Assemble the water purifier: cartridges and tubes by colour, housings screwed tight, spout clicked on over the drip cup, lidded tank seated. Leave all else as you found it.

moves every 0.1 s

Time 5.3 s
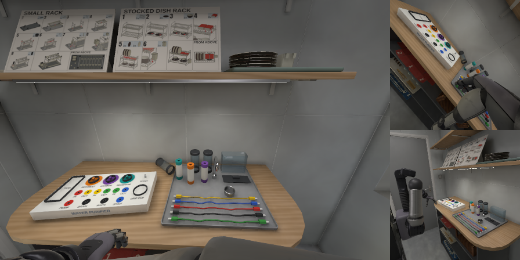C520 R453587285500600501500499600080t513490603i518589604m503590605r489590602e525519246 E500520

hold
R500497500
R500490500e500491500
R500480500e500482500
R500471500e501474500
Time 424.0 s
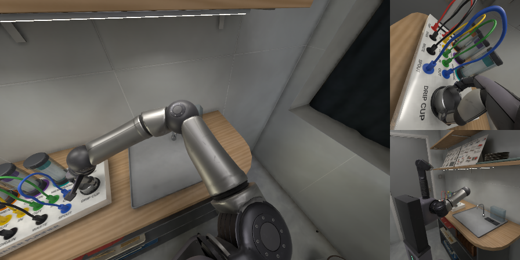C545 R398622301500600501402500519048t513509604i520570605m505569605r492535549e491556317 E457545

R500506499t500508500i500496500m500497500
Rt500506500m500498500
Rt500505500i500497500r500500501
Rr500500502
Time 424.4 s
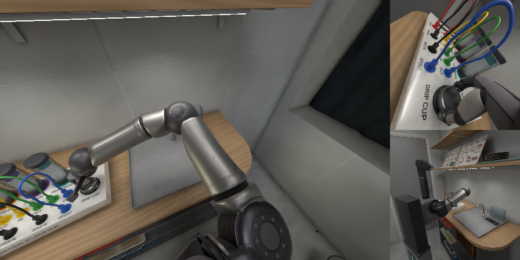C545 R398624301500600501402500519048t513508604i520570605m505570606r492535549e490557317 E457545

R500499499t500506500i499496500
Rt500507500
Rt500508500i499495500m500497500r500500499
Rt500510499m500496499
R501499499t501511499i500494500m500495499r500501498
Rt501512499r500501498
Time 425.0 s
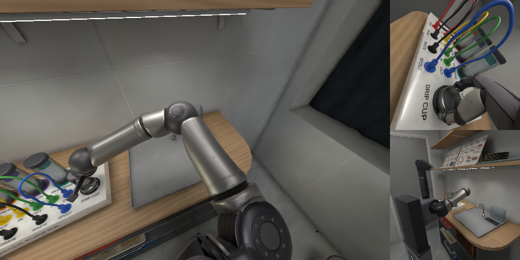C545 R398624301500600501402500519048t513509605i520570606m505569605r492536548e490557317 E457545

Rt500510499
Rt500508499i499495499m500496499
hold
Rt500506500m500497500r500500501
Ri500496500r500499501
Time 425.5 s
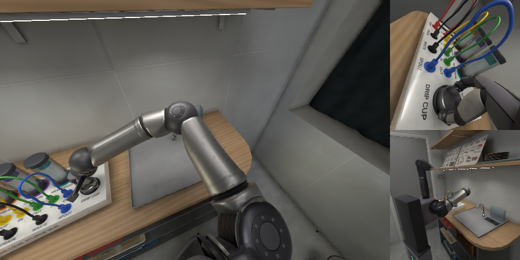C545 R398624301500600501402500519048t513509604i520570605m505570605r492536548e490556317 E457545

Rt500503500i500498500m500499500
Rt500501500i500500501m500500499r500500499
Rt500499500i500501500m500501500
Rt500497500i500502500m500502500
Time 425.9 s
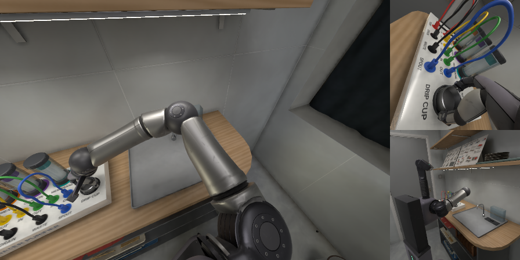C545 R398624301500600501402500519050t513508605i520571606m505571605r492536548e490556317 E457545

Rt500496500i500504500m500504500
Rt500492500i500508500m500508500r500499502
Ri500506500m500506500r500499504
Rt500496500r500499504
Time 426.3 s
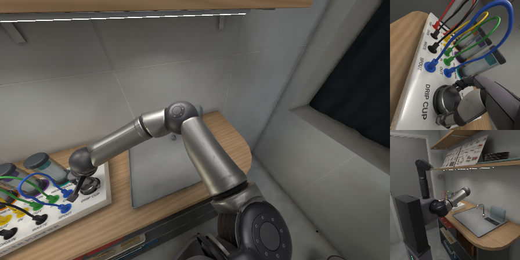C545 R398623301500600501402500519064t513501605i520578606m505578605r492535549e490556317 E457545

Rr500499505
Rr500499504
hold
Rr500500502
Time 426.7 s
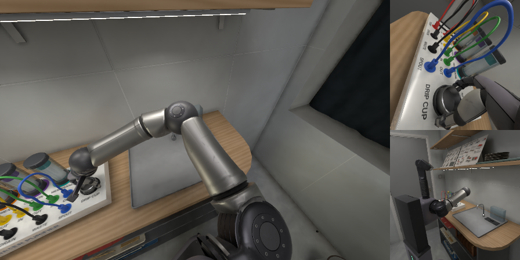C545 R398623301500600501402500519066t512500605i520579605m505578605r492534555e490556317 E457545

R500498499
R500496499
R500489499
R501478499
R507465504500499500500t500508500i500492500m500492500e514488503
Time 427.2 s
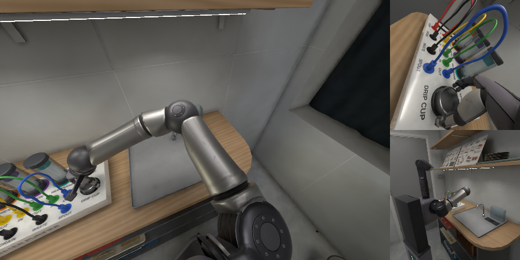C545 R398621301500600501402500519066t512500605i520579605m505578605r492534555e491555317 E457545

R519453513500497500500t500512500i500489500m500488500e529484509
R533446523500496500500t500511500i500489500m500488500e544484514
R544443531500495500500t500509500i500496500m500495500e555486516
R551446536500494500500t500503500i500495500m500496500e561491516
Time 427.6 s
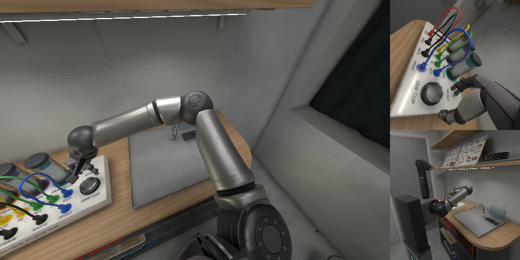C545 R406605307500600501401500516042t513512605i520567606m505566605r492534555e502550320 E457545

R556451540500494500500t500503500e563497514
R559458543500493500500t500504499m500496499e564503511
R563466545500493500500t501517496i499491498m500491497r500500498e564509508
R565475547500493500500t500501500i500499500m501500500r500499500e562515505
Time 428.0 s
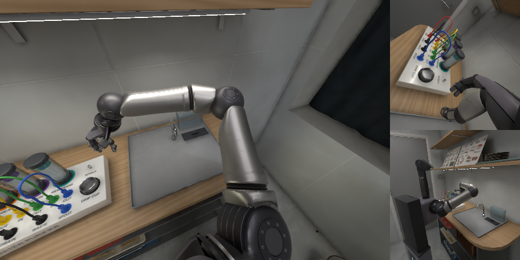C545 R425591321500600501400499509030t513519604i520562605m505561604r492534555e523550324 E457545

R567483548500494500500t500496501m500503501r500500501e560519502
R568490549500494499500r500500501e556522499
R568495550500494499500i500502500e552523496
R568498550500494499500e546522494
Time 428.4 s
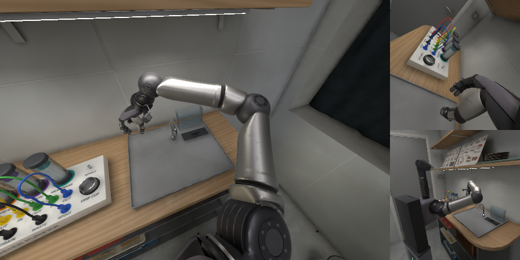C545 R446587337500600500400500502035t513516605i520563605m505564605r492534556e541557324 E457545

R568500550500494500500e541521492
R565501547500494500500
R559503543501495500500
R546509533501496499500
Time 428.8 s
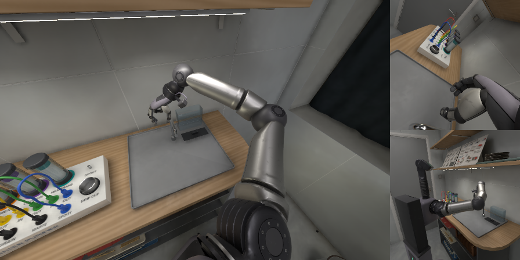C545 R467587352499600500400499496036t513515605i520564605m505564605r492534556e553563322 E457545

R527517520
R512519508
R503514502
R500507500500500500500
